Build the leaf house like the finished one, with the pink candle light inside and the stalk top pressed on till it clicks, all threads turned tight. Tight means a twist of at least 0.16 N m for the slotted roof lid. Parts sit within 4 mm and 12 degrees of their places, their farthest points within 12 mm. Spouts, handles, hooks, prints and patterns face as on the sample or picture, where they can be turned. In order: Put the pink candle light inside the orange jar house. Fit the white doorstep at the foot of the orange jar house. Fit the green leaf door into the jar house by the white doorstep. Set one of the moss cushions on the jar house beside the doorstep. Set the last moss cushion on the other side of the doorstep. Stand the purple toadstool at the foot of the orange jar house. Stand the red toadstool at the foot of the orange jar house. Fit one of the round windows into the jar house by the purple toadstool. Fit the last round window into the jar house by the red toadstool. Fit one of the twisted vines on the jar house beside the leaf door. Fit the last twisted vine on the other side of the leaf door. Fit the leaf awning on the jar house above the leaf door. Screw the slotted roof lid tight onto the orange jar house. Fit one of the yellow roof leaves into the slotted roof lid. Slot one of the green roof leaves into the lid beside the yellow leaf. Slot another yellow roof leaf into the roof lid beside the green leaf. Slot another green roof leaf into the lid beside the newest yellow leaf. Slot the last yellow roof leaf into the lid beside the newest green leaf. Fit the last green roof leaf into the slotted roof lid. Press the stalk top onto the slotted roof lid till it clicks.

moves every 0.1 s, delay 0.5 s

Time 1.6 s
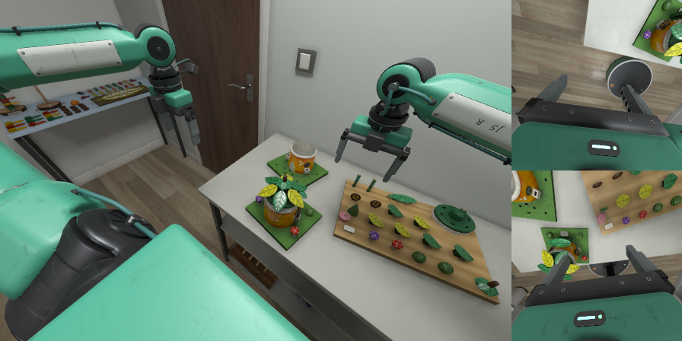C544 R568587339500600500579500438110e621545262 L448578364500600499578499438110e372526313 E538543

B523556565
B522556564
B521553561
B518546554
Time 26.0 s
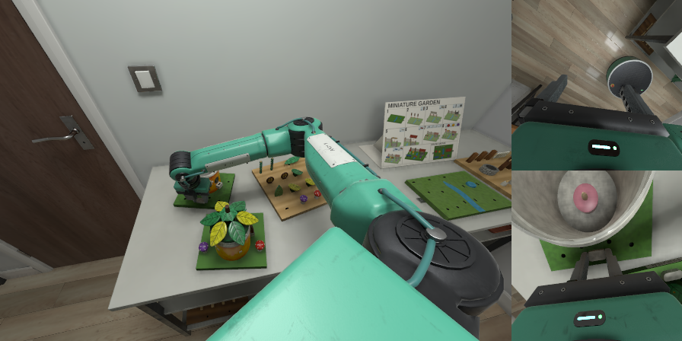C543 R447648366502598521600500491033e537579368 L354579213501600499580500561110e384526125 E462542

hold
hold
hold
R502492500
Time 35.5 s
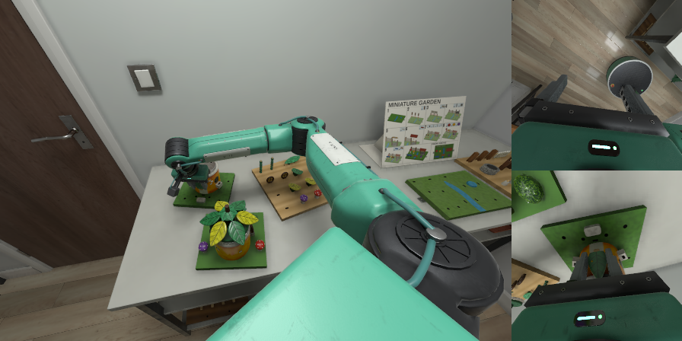C543 R447636372502595530400500509034e538578368 L354578213501600499580500561110e384526125 E462542

hold
R502499500
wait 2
R501504500
R501508501500500501500
R501511501
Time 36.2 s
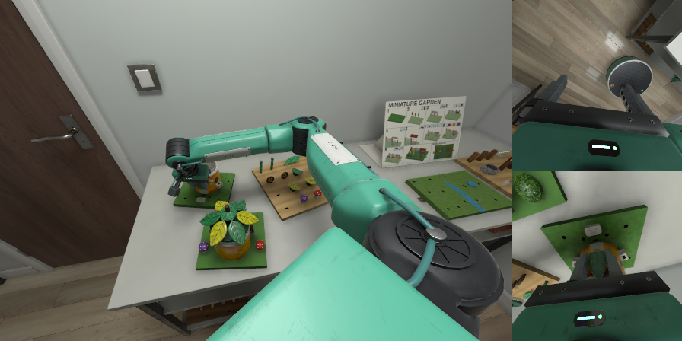C543 R447636372502595530400500509034e538578368 L354578213501600499580500561110e384526125 E462542

R501512500
R501510499
R501506500
R501503500e498498500
hold
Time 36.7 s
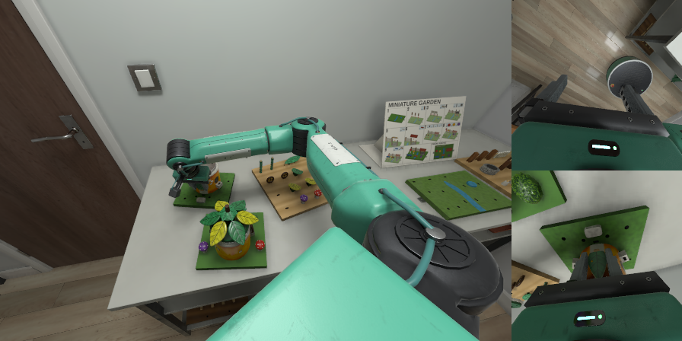C543 R447639373502596530400499509034e539580368 L354578213501600499580500561110e384526125 E462542

hold
hold
R502500500
R502502500
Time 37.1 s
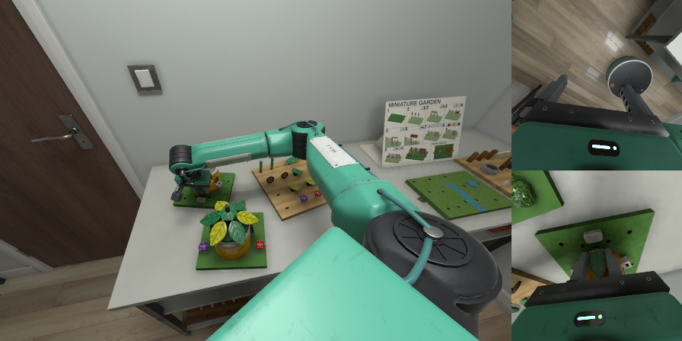C543 R447643373502596530400499509034e539581368 L354578213501600499580500561110e384526125 E462542

R501504500
R501505500
R501505499
R502504500
R501504500
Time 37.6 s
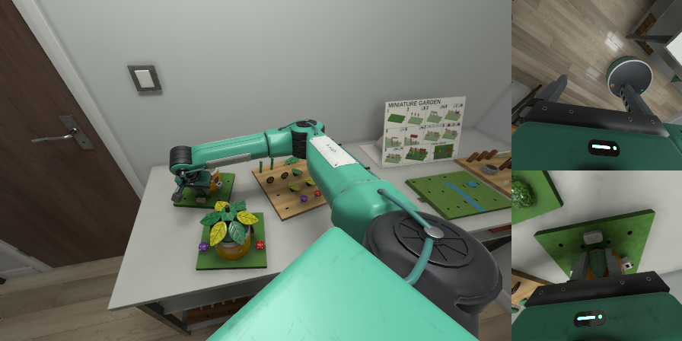C543 R447643373502596530400499509034e539581368 L354578213501600499580500561110e384526125 E462542

R501503500
R501503500
R501503500
hold
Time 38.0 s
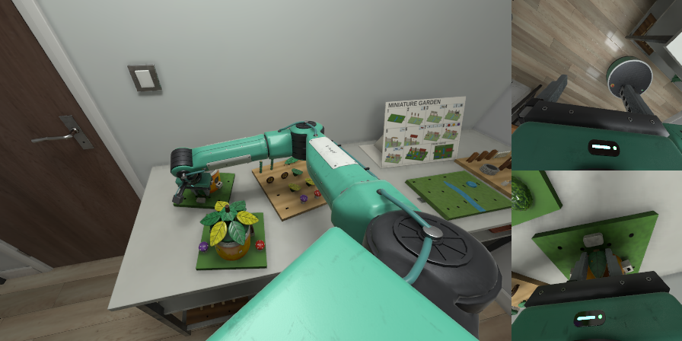C543 R447646373502596530400499509034e538582368 L354578213501600499580500561110e384526125 E462542

R501502500
R501500500
R501499500
hold
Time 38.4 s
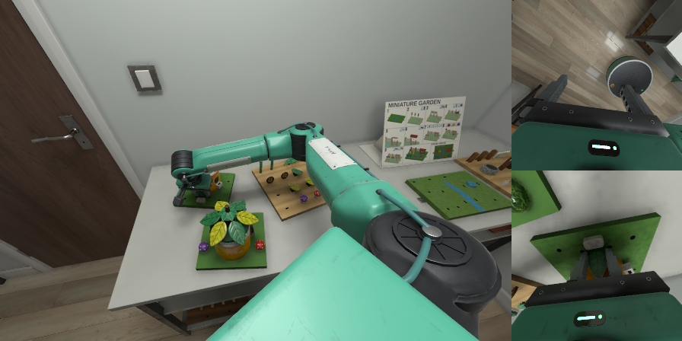C543 R447647373502595530400499509034e538582368 L354578213501600499580500561110e384526125 E462542

hold
R502499500500500500510
R502499500500500500507
hold
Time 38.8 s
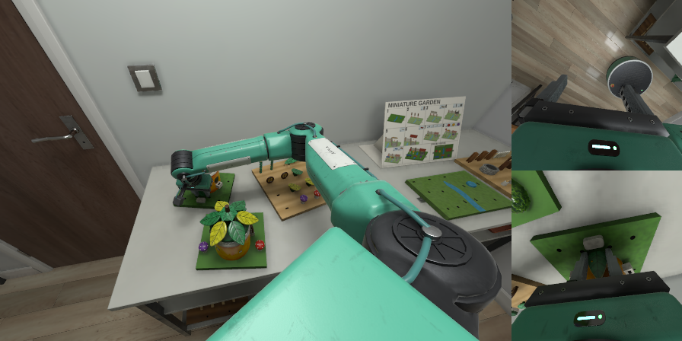C543 R447647373502595530400499509034e538582368 L354578213501600499580500561110e384526125 E462542

hold
hold
hold
R501491500
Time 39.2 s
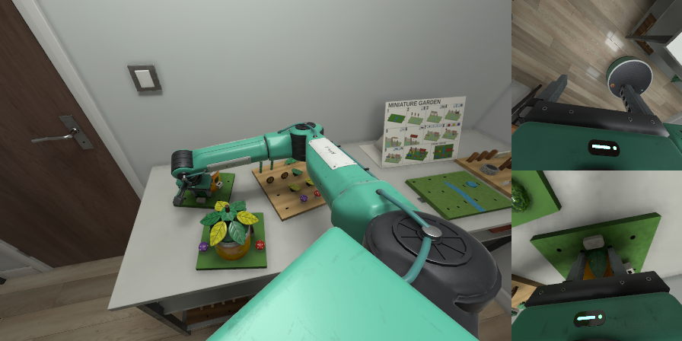C543 R447647373502596530400499509044e538582367 L354578213501600499580500561110e384526125 E462542

R501481500
R501468500
R502458499
R508447500
R518444500499499500500
R534453501497498500500
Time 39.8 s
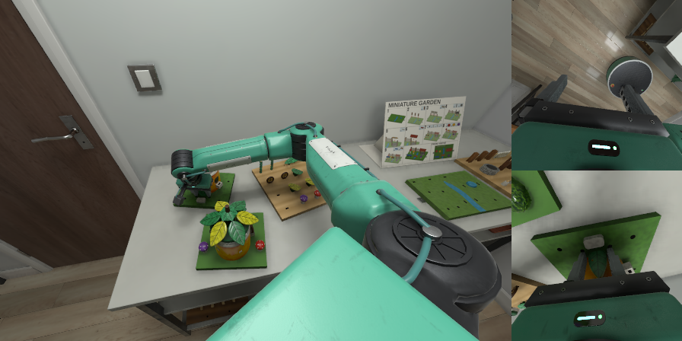C543 R447646373502596530400499509041e538582368 L354578213501600499580500561110e384526125 E462542

R549469502496498500500e546485500
R559485503496498500500e557491496
R563498502496497500500e562498491
R564508501495497500500e563500486
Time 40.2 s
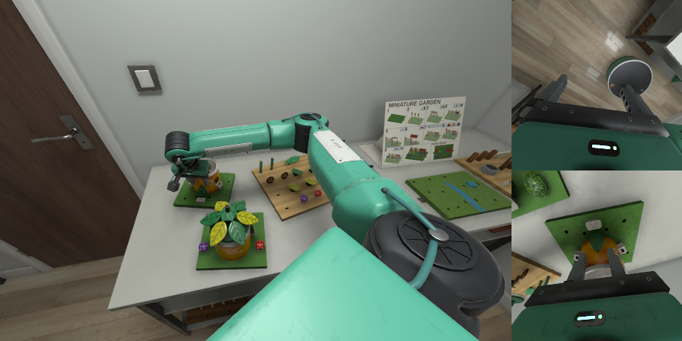C543 R450625373501596530400499508041e543571369 L354578213501600499580500561110e384526125 E462542

R563512502495497500500
R562513502496497500500
R562514502496497499500
R562514501496497499500
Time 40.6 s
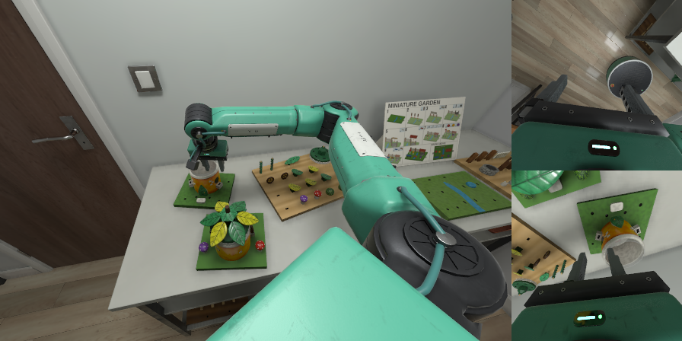C543 R467614373500597525400499505041e560568369 L354579213501600499580500561110e384526125 E462542

R562514501496497500500
R562513502496497500500
R562513502495497499500
R562514501495497499500
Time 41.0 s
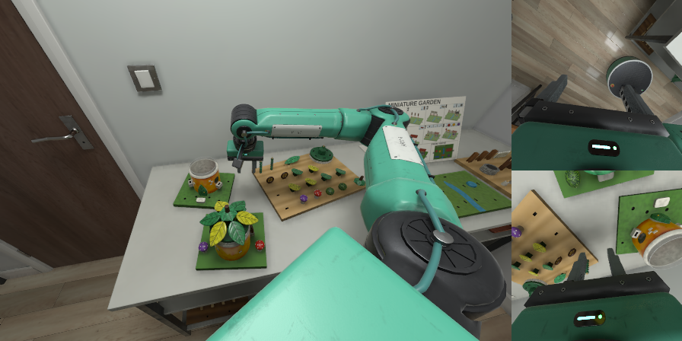C543 R495618374499598519400499500041e589568360 L353578213501600499580500561110e384526125 E462542

R562514502496497500500
R560513501496497500500
R558513501496497499500
R554514502497498499500e519492469
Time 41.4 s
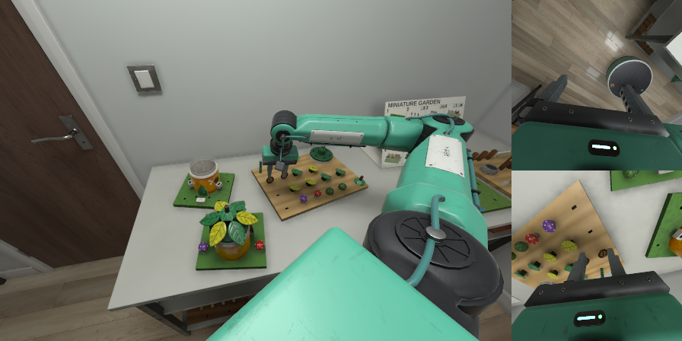C543 R522624375498599513400499496041e613566344 L353578213501600499580500561110e383526125 E462542

R549515501497498499500e515496474
R541515501498498499500
R531514501498498500500
R518513499
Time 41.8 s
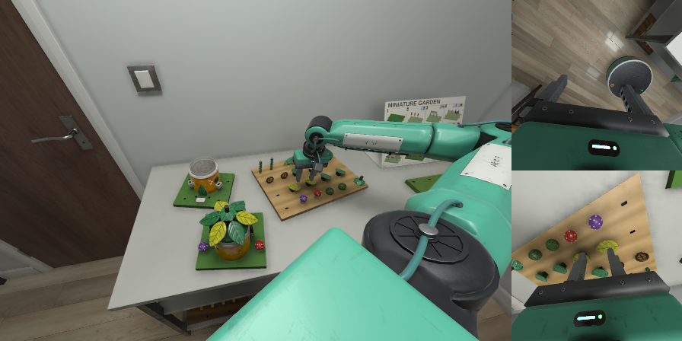C543 R552632376498600505400499490041e631559321 L353578213501600499580500561110e383526125 E462542

R506509499
R501505500
hold
hold
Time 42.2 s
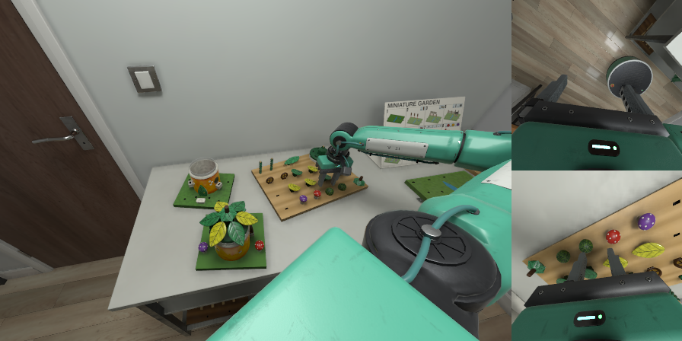C543 R572639377499600501401499487041e636558312 L353579213501600499580500561110e383527125 E462542

hold
hold
hold
R499499498
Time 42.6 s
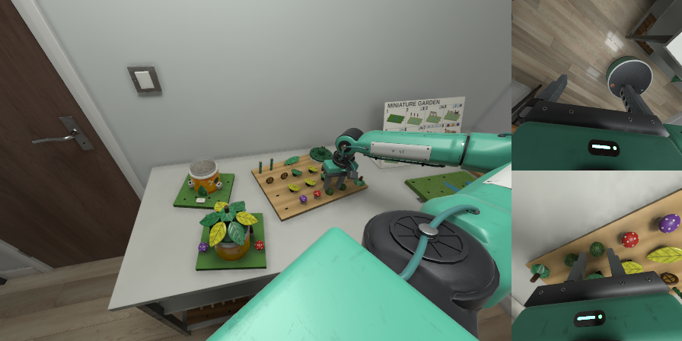C543 R575643377499600500401499486041e636557312 L353579213501600499580500561110e383527125 E462542

hold
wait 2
R500506499
R500513499
R501514499500500499500
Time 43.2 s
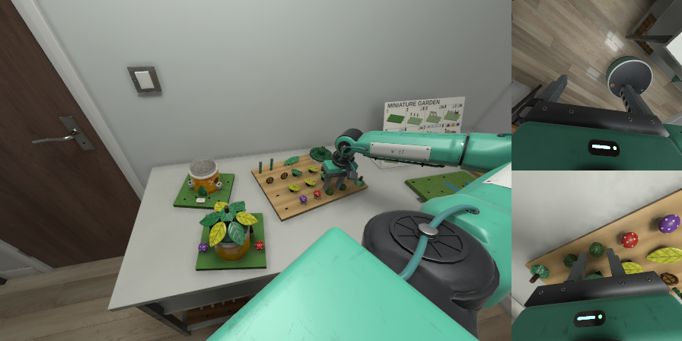C543 R575643376499600500401499486041e636557312 L353579213501600499580500561110e383527125 E462542

R500511499
R500506499
hold
hold
R500499499500500500479
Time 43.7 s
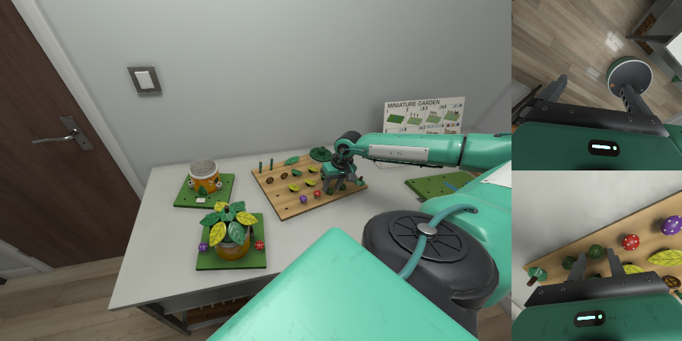C543 R575647376499600500401499487041e635557314 L353579213501600499580500561110e383527125 E462542

hold
hold
hold
hold
hold
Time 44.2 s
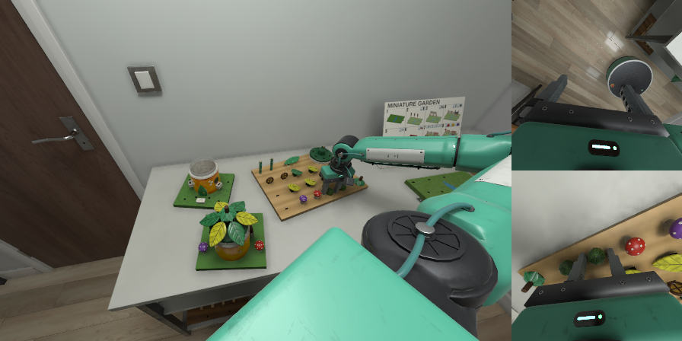C543 R575649376500600500401500486041e635558315 L353579213501600499580500561110e383527125 E462542

R500493499
R500486499
R497476499
R492468498
R477464497
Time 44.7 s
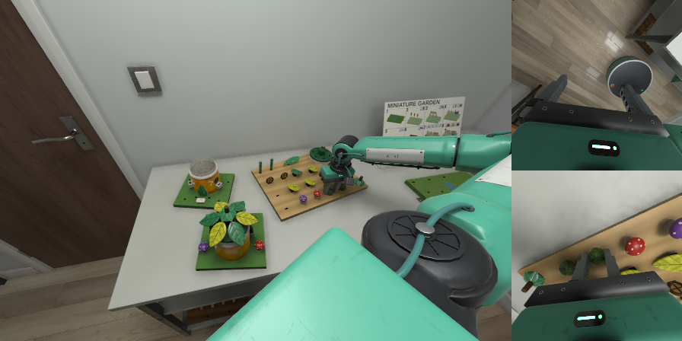C543 R575649376500600500401500486029e635558315 L353579213501600499580500561110e383527125 E462542

R461466496e493510516
R448477495500499500500
R441488494
R439498493
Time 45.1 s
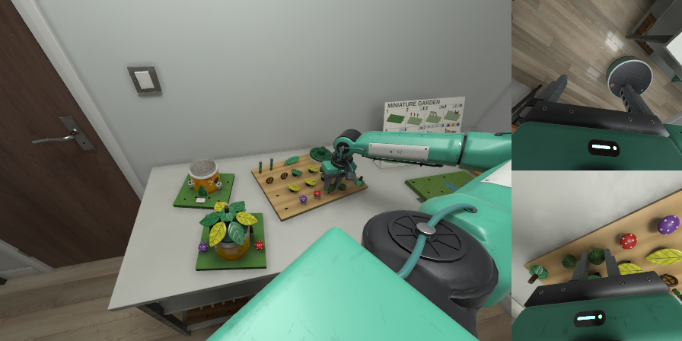C543 R573640376500600500401500486029e636557313 L353579213501600499580500561110e383527125 E462542

R439504493
R438506492500499501500
R438507493
R439507493
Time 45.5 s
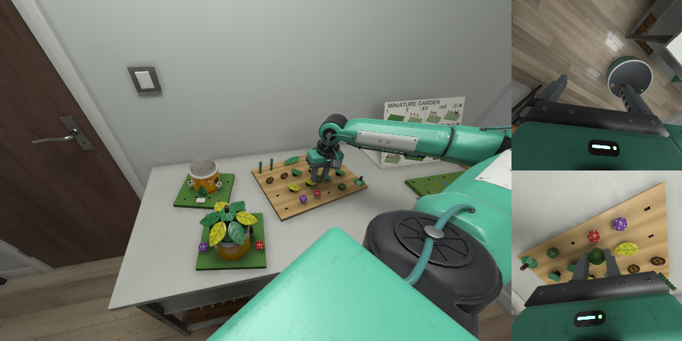C543 R551629374500600500401500486029e629561324 L353579213501600499580500561110e383527125 E462542

R439507493500499500500
R439507494
R439507493e444513530
R440507493e442509526
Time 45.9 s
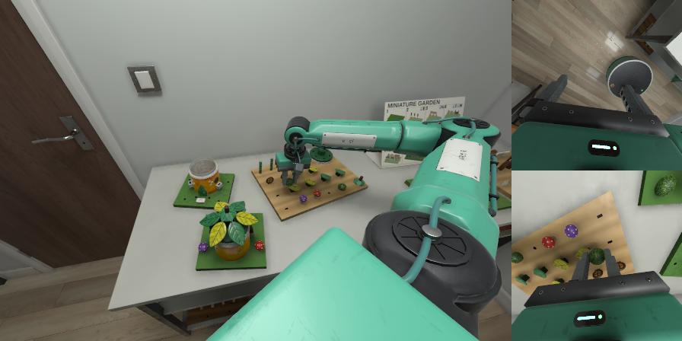C543 R524632372499600500401500485029e613567344 L353579213501600499580500561110e383527125 E462542

R442508494501499501500
R446509494
R451510494500499500500
R460510495
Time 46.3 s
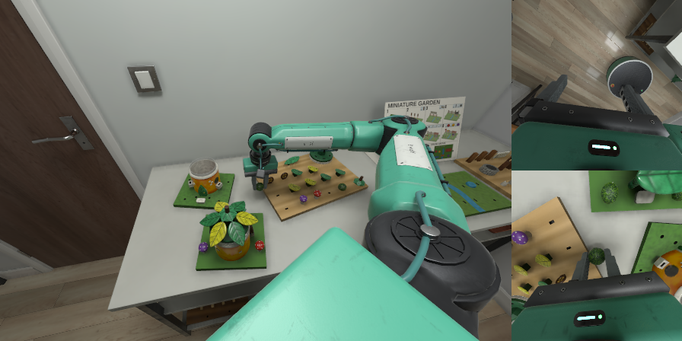C543 R497635369500600500401500484029e589573359 L353579213501600499580500561110e383526125 E462542

R470511497
R484511498
R495509499
R500505500
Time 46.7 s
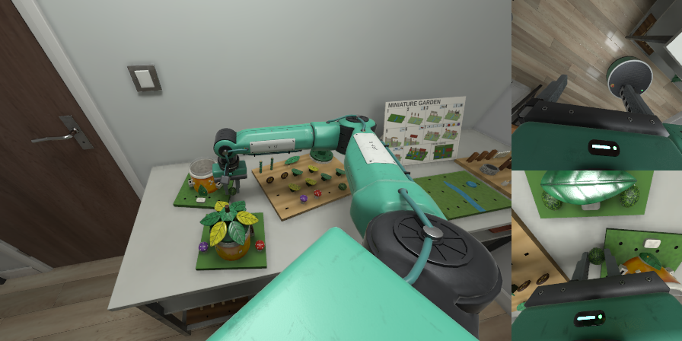C543 R475638367500600500401500483029e571576366 L353578213501600499580500561110e384526125 E462542

hold
hold
hold
hold
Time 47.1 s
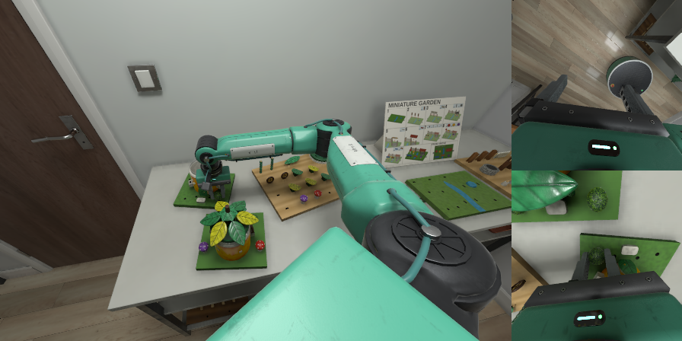C543 R464644366500600500401500483029e557580368 L354578213501600499580500561110e384526125 E462542

hold
R503499500
hold
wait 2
R501500500
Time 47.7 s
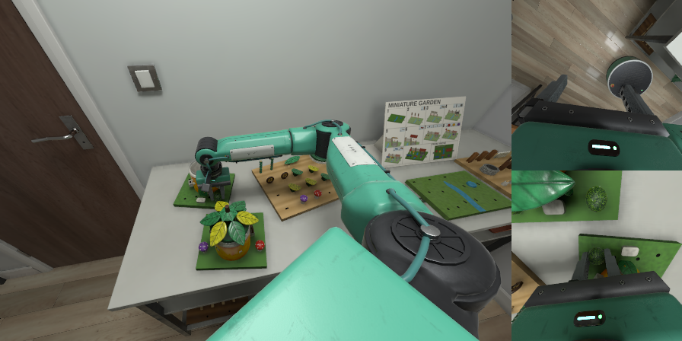C543 R463644366500600500402500483029e556581368 L354578213501600499580500561110e384526125 E462542

R501501500500500501500
R501502499
R501503499
R501503500
R501503500
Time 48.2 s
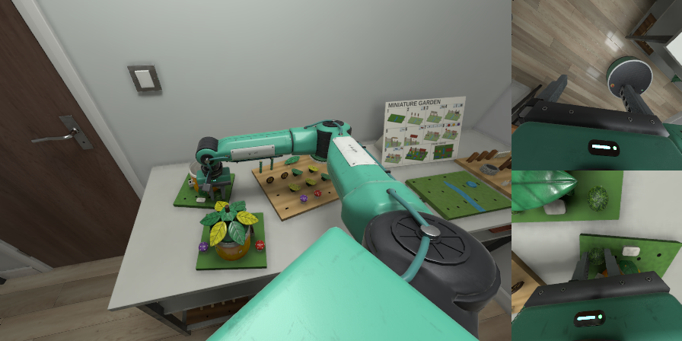C543 R464644366500600500402500483029e557581367 L354578213501600499580500561110e384526125 E462542

R501503500
R501504500
R501505500
R501505500
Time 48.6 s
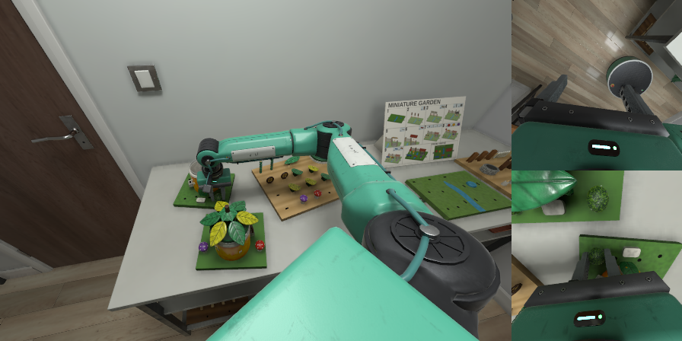C543 R464646366499600500402499483029e557581367 L354578213501600499580500561110e384526125 E462542

R502505500
R502506499
R501505499
hold
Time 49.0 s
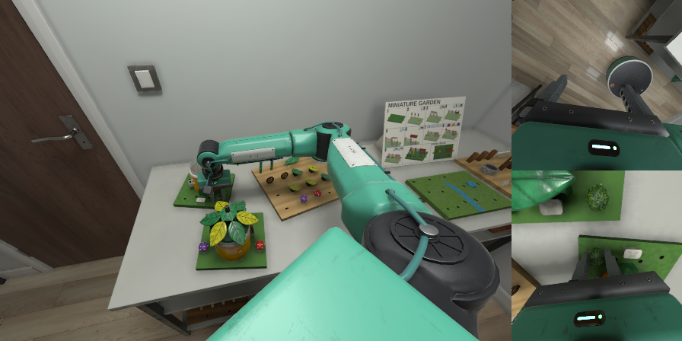C543 R464647366499600500402499483029e557582367 L354578213501600499580500561110e384526125 E462542

hold
R502502500
R502501500
hold
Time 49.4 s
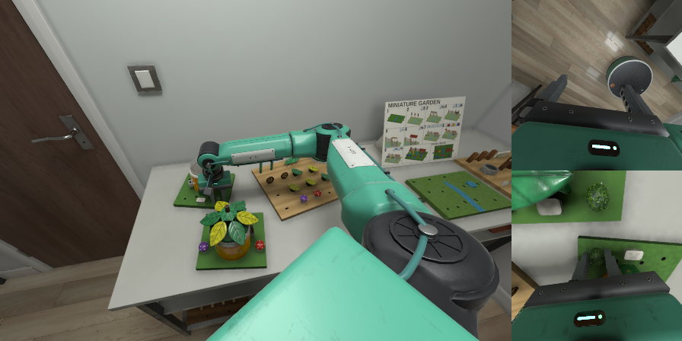C543 R464648366499600500402499483029e557583367 L353578213501600499580500561110e384526125 E462542

hold
R501500499
R501499499500500500510
R501499499500500500509
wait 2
R501499500
hold
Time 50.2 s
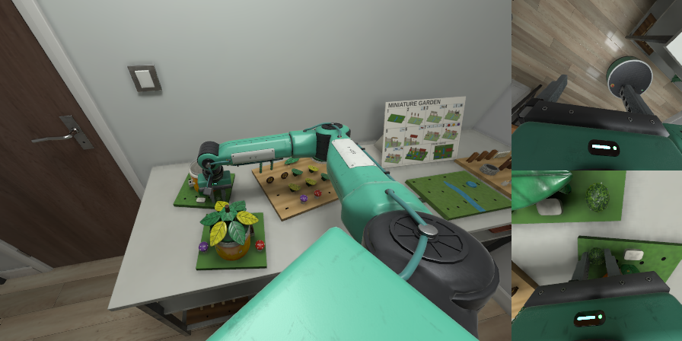C543 R464648366499600500402499483029e557583367 L353578213501600499580500561110e384526125 E462542

hold
R501492500
R503483500
R511475501
R522471503500500500503
R538476505e537485496
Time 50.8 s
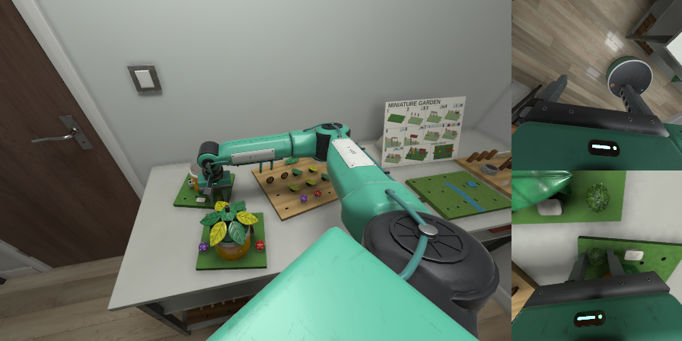C543 R464648366499600500402499483038e557583367 L354578213501600499580500561110e384526125 E462542

R552484507500501500500e550486491
R560492507e555488486
R561496508
R560499508
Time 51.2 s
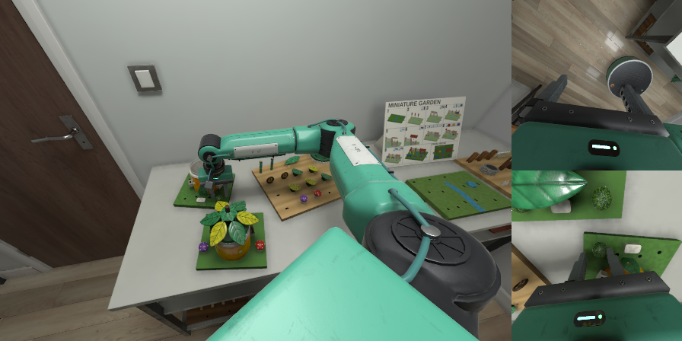C543 R469639367499600500402499483041e562578367 L354578213501600499580500561110e384526125 E462542

R560500507
R560501507500501500500
R560501508
R560501508
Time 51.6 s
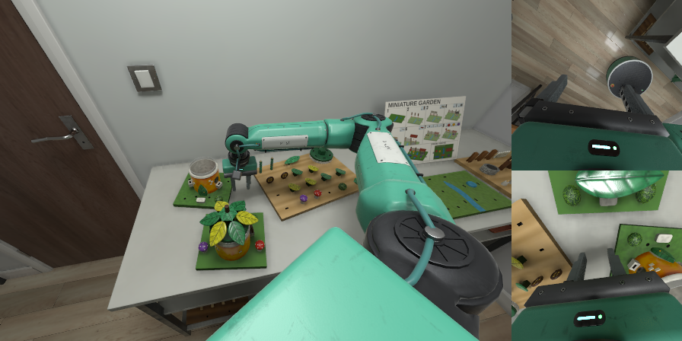C543 R489634369499600500401499484041e580573363 L353578213501600499580500561110e384526125 E462542

R560501508
R560500508500501499500
R560500507
R559501507
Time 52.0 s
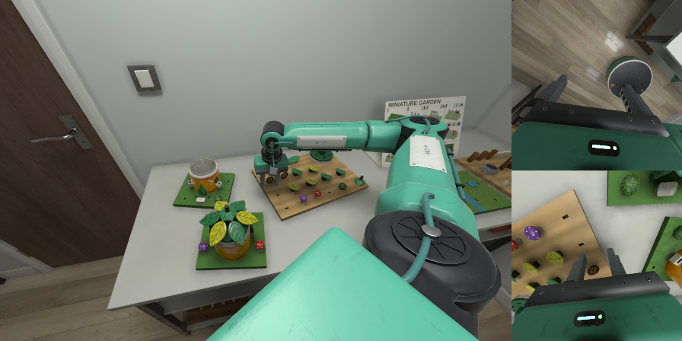C543 R516634373499600501401499484041e603570351 L353578213501600499580500561110e383526125 E462542

R559501508
R558502508500501500500
R557502507e517492470
R553503506
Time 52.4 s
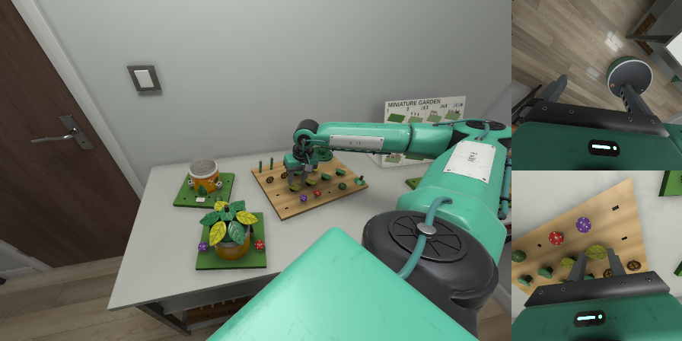C543 R542635376499600500401499485041e622564335 L353578213501600499580500561110e383526125 E462542

R547504506
R539507504
R529508503
R517509502
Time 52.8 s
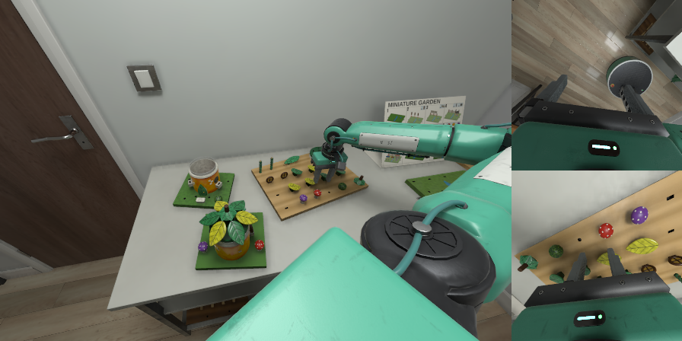C543 R571636380499600500401499486041e634557316 L353578213501600499580500561110e383526125 E462542

R506508500
R501504499
R500501499
hold
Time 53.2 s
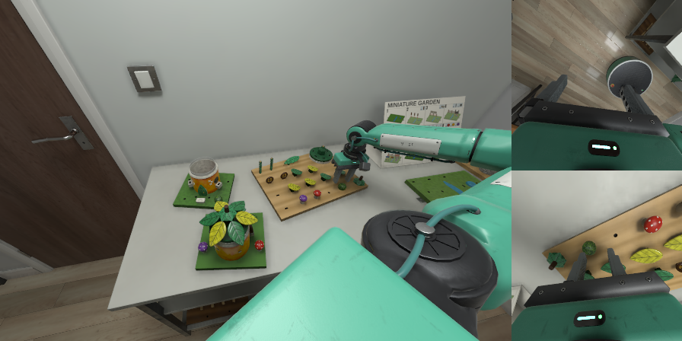C543 R587639382499600500401499486041e637555309 L353578213501600499580500561110e383527125 E462542

hold
hold
hold
R499499499
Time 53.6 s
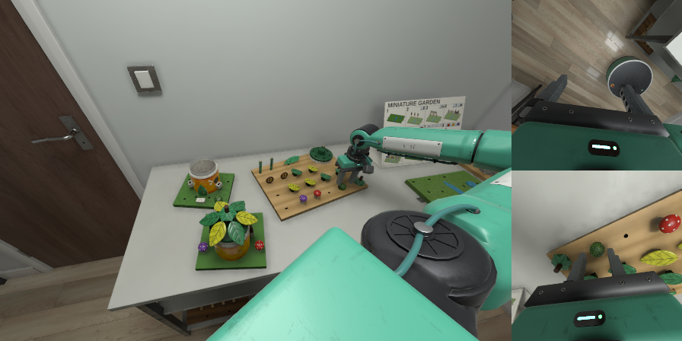C543 R590642383500600500401500486041e637555309 L353578213501600499580500561110e383527125 E462542

hold
R499499499
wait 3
R501507499
R501514499500501500500
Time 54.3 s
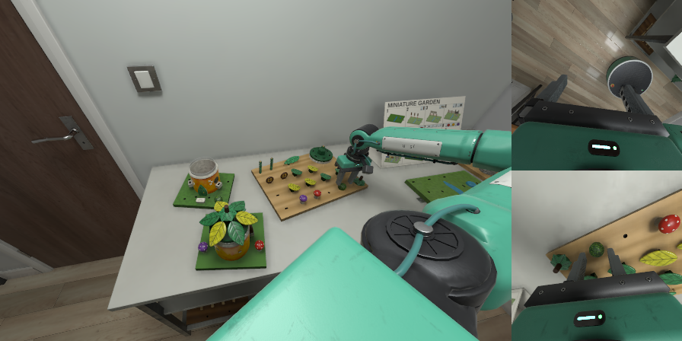C543 R590642383500600500401500486041e637555309 L353578213501600499580500561110e383527125 E462542

R501514499
R501511499
hold
R500501499
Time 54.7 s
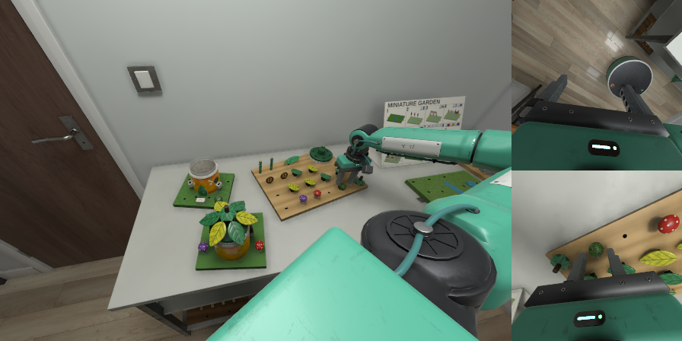C543 R590644383500600500401500486041e637555310 L353578213501600499580500561110e383527125 E462542

hold
R500499499500500500478
hold
hold
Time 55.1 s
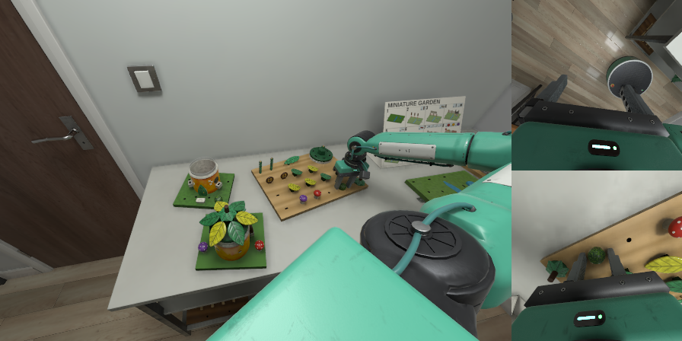C543 R590649382500600500401500487041e636555311 L353578213501600499580500561110e383527125 E462542

hold
hold
hold
R500494499e503503495
R498488499
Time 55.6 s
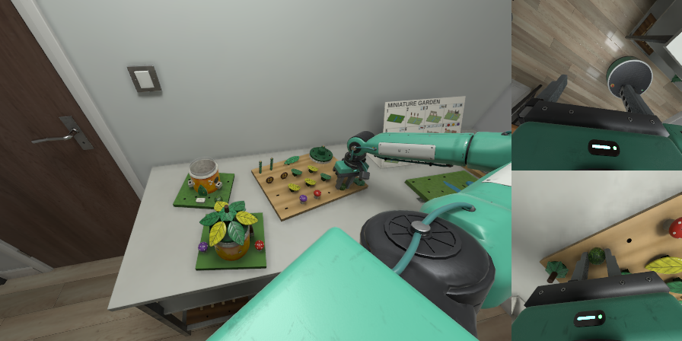C543 R590649383500600500401500487030e636555311 L353578213501600499580500561110e383527125 E462542

R489483498
R476480497
R460480496500502500500
R448481495
R443483494500502500500
R441484494500503500500
